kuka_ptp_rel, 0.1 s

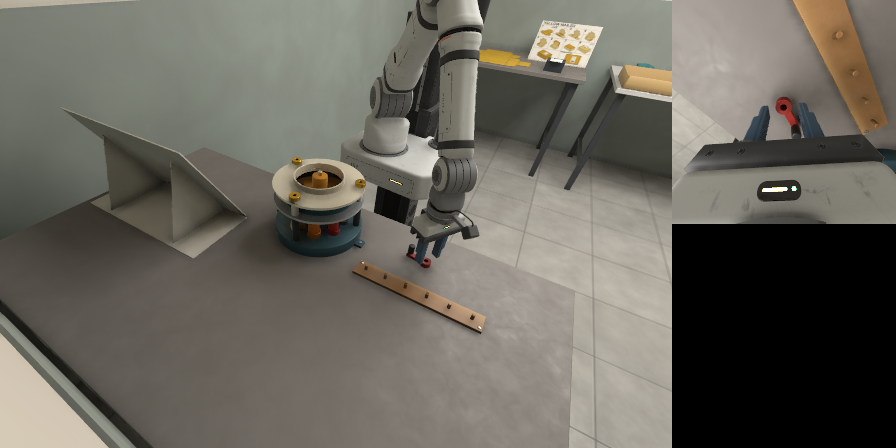R joints -44 34 117 -1 29 -18, 395 324 35, 0 -1 -100, 89 -45 0, 42. Torso joints 485. Base. Camera 993 458 578, -64 -44 -63, -59 80 5

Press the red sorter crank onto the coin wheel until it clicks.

PTP_REL {A1 0.00, A2 0.27, A3 -0.01, A4 0.00, A5 -0.27, A6 0.01}
